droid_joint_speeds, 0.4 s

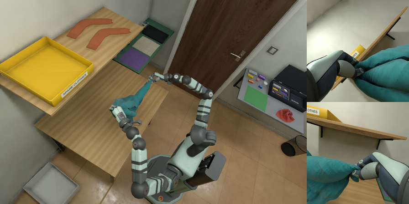R joints 147 57 61 91 37 -14 -23, 589 -236 394, 35 64 -68, 93 -13 36, 0, tips 12 32 105, 18 41 105, 4 41 105, -10 39 102. L joints 149 44 75 93 45 11 -49, 587 163 509, 74 -20 -64, -62 17 -77, 0, tips 13 -31 105, 18 -42 106, 2 -41 106, -11 -38 102. Torso joints 624. Base. Camera 252 547 1429, 17 -53 -83, -80 -57 20

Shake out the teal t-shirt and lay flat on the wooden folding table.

[0.23, -0.31, 0.00, -0.44, 0.13, -0.15, -0.09, 1.00, 0.000, 0.000, 0.000, 0.000, 0.000, 0.000, 0.000, 0.000, 0.000, 0.000, 0.000, 0.000, 0.04, 0.07, -0.04, -0.04, 0.10, -0.18, -0.05, 1.00, 0.000, 0.000, 0.000, 0.000, 0.000, 0.000, 0.000, 0.000, 0.000, 0.000, 0.000, 0.000, 0.000, 0.000, 0.000, 0.000]
